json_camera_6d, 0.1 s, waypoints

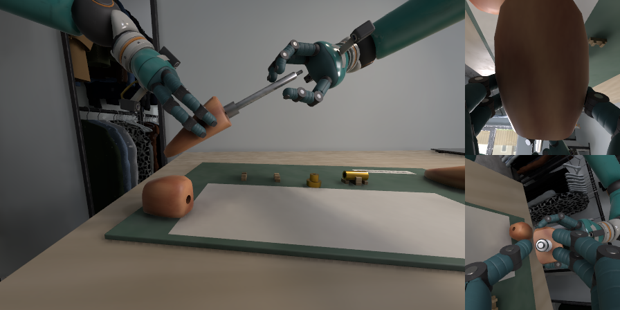R 88 -123 295, -81 45 -38, -49 -87 2, 21, tips 0 -20 145, 12 19 146, -12 19 147. L -43 -56 306, 72 69 10, 3 -18 98, 75, tips 0 47 145, 12 -46 146, -12 -43 146. Base. Head 0 10. Camera 143, 0 -98 -18
{"right": {"position": [0.088, -0.123, 0.295], "rotation": [0.321, -0.200, -0.926, -0.487, -0.873, 0.019], "gripper": 0.021, "thumb": [0.000, -0.020, 0.145], "index": [0.012, 0.019, 0.146], "middle": [-0.012, 0.019, 0.147]}, "left": {"position": [-0.043, -0.056, 0.306], "rotation": [-0.694, 0.704, 0.147, 0.028, -0.177, 0.984], "gripper": 0.075, "thumb": [0.000, 0.047, 0.145], "index": [0.012, -0.046, 0.146], "middle": [-0.012, -0.043, 0.146]}, "base": [0.000, 0.000, 0.000], "head": [0.000, 0.176]}

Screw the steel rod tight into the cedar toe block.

{"right": {"position": [0.088, -0.122, 0.295], "rotation": [0.437, 0.000, -0.899, -0.499, -0.832, -0.242], "gripper": 0.022, "thumb": [0.000, -0.020, 0.145], "index": [0.012, 0.019, 0.146], "middle": [-0.012, 0.019, 0.146]}, "left": {"position": [-0.043, -0.055, 0.306], "rotation": [-0.697, 0.701, 0.149, 0.034, -0.176, 0.984], "gripper": 0.060, "thumb": [0.000, 0.001, 0.131], "index": [0.012, -0.007, 0.138], "middle": [-0.012, -0.005, 0.136]}, "base": [0.000, 0.000, 0.001], "head": [-0.018, 0.181]}
